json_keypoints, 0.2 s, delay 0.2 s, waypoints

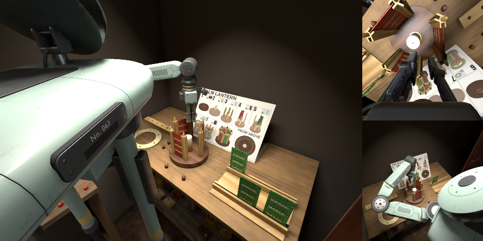R 552 -203 215, 0 1 -100, 95 32 0, 22. Base. Camera -148 -327 631, 83 21 -52, 20 -98 -7
{"arm": {"points": [552.0, -203.7, 334.5, 532.1, -209.4, 214.4, 571.8, -195.8, 214.6]}, "base": [0.0, 0.0, 0.000]}

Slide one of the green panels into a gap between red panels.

{"arm": {"points": [497.3, -285.9, 344.5, 476.5, -285.5, 224.5, 518.5, -285.1, 224.5]}, "base": [-0.1, 0.1, 0.000]}
